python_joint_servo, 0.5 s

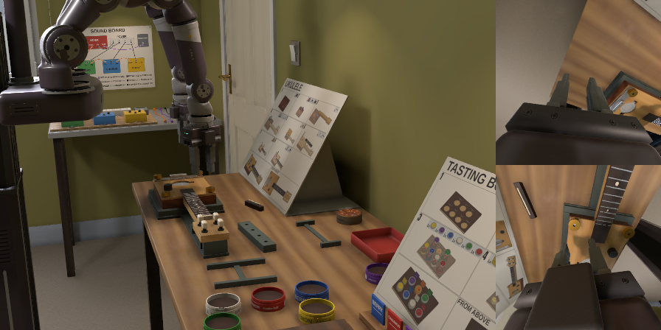R joints -8 38 39 92 3 12 75, 405 -140 117, -1 1 -100, -94 -34 1, 38. L joints -2 30 47 87 0 16 -163, 413 177 137, 0 0 -100, 26 -96 0, 34. Torso joints 849. Base. Camera 86 -1830 549, 25 94 -24, 96 -26 -3
right.servo_j([-0.135, 0.661, 0.680, 1.603, 0.049, 0.202, 1.313])
right.gripper.move(0.038)
left.servo_j([-0.034, 0.523, 0.819, 1.519, 0.001, 0.277, -2.843])
left.gripper.move(0.034)
torso.move(0.849)
base.move(0.000, 0.000, 0.000)

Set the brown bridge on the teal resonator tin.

right.servo_j([-0.012, 1.085, 0.436, 1.104, 0.014, 0.516, 1.238])
left.servo_j([-0.034, 0.521, 0.820, 1.522, 0.001, 0.275, -2.842])
